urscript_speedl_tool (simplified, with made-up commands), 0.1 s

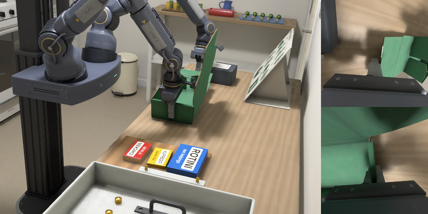R 78 612 1343, 6 99 15, -31 16 -94, 9. L 203 588 1730, -13 91 -40, -29 -42 -86, 0. Base. Camera 644, 2 40 92, 100 -6 0

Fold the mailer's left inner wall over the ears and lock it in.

right: speedl(in_tool([-0.007, -0.021, 0.002, -0.26, -0.06, 0.01]), a=5)
right: rq_move(239)
left: speedl(in_tool([0.000, 0.108, -0.065, 0.05, 0.01, -0.04]), a=5)
left: rq_move(162)
set_base([0.000, 0.000, 0.00])
